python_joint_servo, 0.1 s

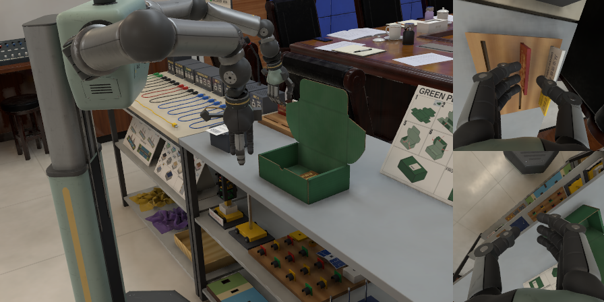R joints 115 57 -117 129 -67 10 71, 417 -215 213, 0 18 -98, 0 98 18, 28, tips 0 -24 145, 23 23 146, 0 22 147, -23 22 146. L joints 94 68 -118 70 -55 0 -51, 563 626 96, 23 15 -96, 80 54 28, 26, tips 0 23 145, 23 -21 147, 0 -21 146, -23 -21 147. Torso joints 784. Base. Camera 484 -1455 738, -8 92 -38, 100 6 -7
right.servo_j([2.012, 0.988, -2.046, 2.255, -1.171, 0.177, 1.247])
right.gripper.move(0.028)
right.move_thumb(0.000, -0.024, 0.145)
right.move_index(0.023, 0.023, 0.146)
right.move_middle(0.000, 0.022, 0.147)
right.move_ring(-0.023, 0.022, 0.146)
left.servo_j([1.649, 1.188, -2.062, 1.229, -0.958, -0.007, -0.891])
left.gripper.move(0.026)
left.move_thumb(0.000, 0.023, 0.145)
left.move_index(0.023, -0.021, 0.147)
left.move_middle(0.000, -0.021, 0.146)
left.move_ring(-0.023, -0.021, 0.147)
torso.move(0.784)
base.move(0.000, 0.000, 0.000)

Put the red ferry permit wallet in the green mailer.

right.servo_j([2.012, 0.989, -2.046, 2.256, -1.170, 0.176, 1.246])
right.move_thumb(0.000, -0.023, 0.144)
right.move_ring(-0.023, 0.021, 0.146)
left.servo_j([1.606, 1.175, -2.063, 1.211, -0.914, -0.001, -0.892])
left.gripper.move(0.018)
left.move_thumb(0.000, 0.018, 0.145)
left.move_index(0.023, -0.016, 0.147)
left.move_middle(0.000, -0.018, 0.146)
left.move_ring(-0.023, -0.015, 0.147)
